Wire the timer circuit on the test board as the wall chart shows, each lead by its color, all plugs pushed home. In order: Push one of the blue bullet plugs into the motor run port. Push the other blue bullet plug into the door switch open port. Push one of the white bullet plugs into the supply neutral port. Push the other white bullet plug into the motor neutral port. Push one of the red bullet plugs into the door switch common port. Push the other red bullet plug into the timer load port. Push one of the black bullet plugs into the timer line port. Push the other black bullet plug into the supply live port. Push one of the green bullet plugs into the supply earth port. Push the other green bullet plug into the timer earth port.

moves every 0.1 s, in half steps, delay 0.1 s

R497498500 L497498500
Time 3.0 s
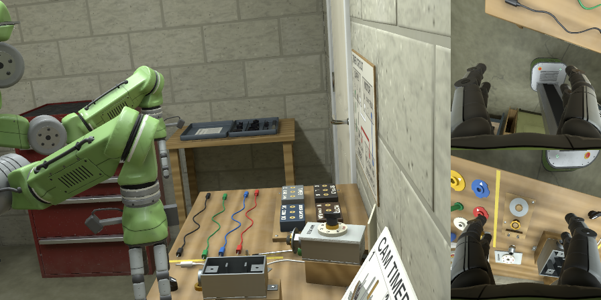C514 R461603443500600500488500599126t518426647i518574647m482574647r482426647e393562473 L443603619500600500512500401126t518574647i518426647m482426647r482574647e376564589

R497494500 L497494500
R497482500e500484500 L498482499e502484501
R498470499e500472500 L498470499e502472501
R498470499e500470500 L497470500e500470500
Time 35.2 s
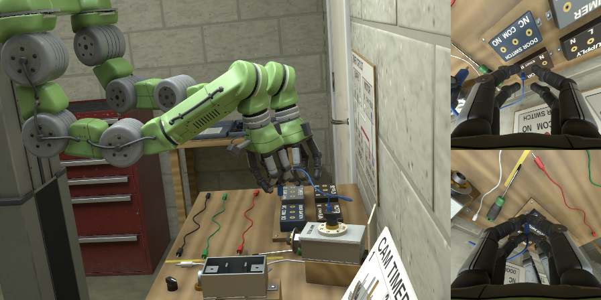C514 R521596540518598511449500586000t518495647i518505647m482510648r482494647e438564540 L539600564518598488568497574016t518516647i518484647m482483647r482517647e460550611

R526518546502530494500 L468484603507518508500
R520534537504526495500 L468486603507518508500
R513540527504518495500 L470488605508516506500
R505536516501512496500 L471490603508516506500
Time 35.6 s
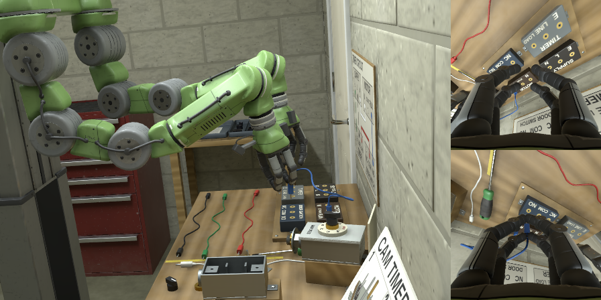C514 R527601549523597508467500594000t518495647i518505647m482510648r482494647e439568543 L533597585513599490577496564016t518516647i518484647m482484647r482517647e455552622

R500522507 L469492602508516506500
R499508502 L471492603508516506500
L471492603508516506500
L471494603508516506500
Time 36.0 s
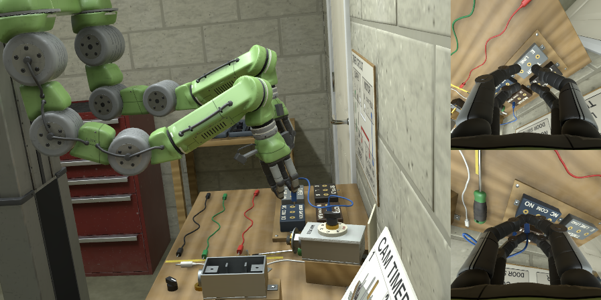C514 R527606550525597507471500596000t518495647i518505647m482510648r482494647e439570544 L528595603510599493583496556016t518516647i518484647m482484647r482517647e450553628

L472494601508514506500
L472494601508514506500
L472492601508516506500
L471492603508516506500
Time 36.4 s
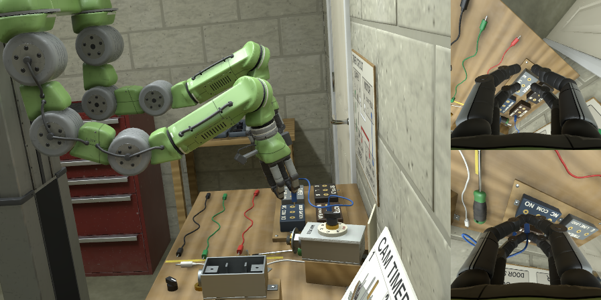C514 R527606550525597507471500596000t518495647i518505647m482510648r482494647e439570544 L523594625506600497588496546016t518516647i518484647m482484647r482517647e445554636

L471492600508516506500
L472492599508516506500
L472494599508514506500
L472492599508514503500
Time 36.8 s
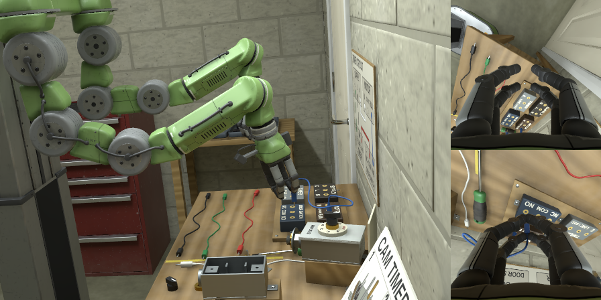C514 R527606550525597507471500596000t518495647i518505647m482510648r482494647e439570544 L516592649502600502594498534016t518516647i518484647m482484647r482517647e442554644

L472492599508516503500
Re503498500 L473492594506514505500e501510526
L477494578506512505500
L483496557506508502500
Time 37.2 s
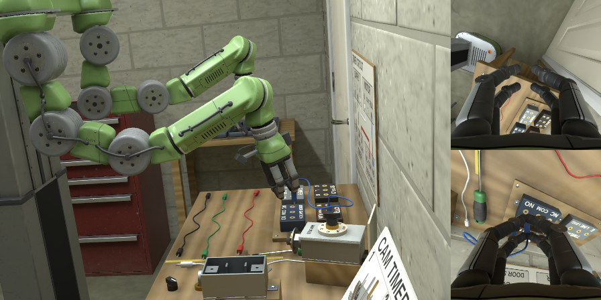C514 R527606550525597507471500596000t518495647i518505647m482510648r482494647e439570544 L511591669499600506597499524016t518516647i518484647m482484647r482517647e441555649

L490496530504504501500
hold
hold
hold
